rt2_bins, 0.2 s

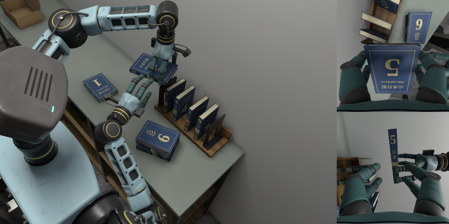R 449 121 1081, 95 33 1, 1 -8 100, 50, tips 18 -33 131, 19 33 131, -19 33 131, -19 -33 131. L 543 130 1096, -1 1 -100, -93 -37 1, 99, tips 19 57 132, 19 -58 132, -19 -58 132, -19 57 132. Base. Camera 34 -370 1748, 47 41 -78, 72 -69 7

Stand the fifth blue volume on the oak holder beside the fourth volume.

0 131 128 130 123 127 128 141 128 128 128 128 128 128 128 128 128 128 128 128 132 110 128 128 128 128 63 128 128 128 128 128 128 128 128 128 128 128 128 128 128 128
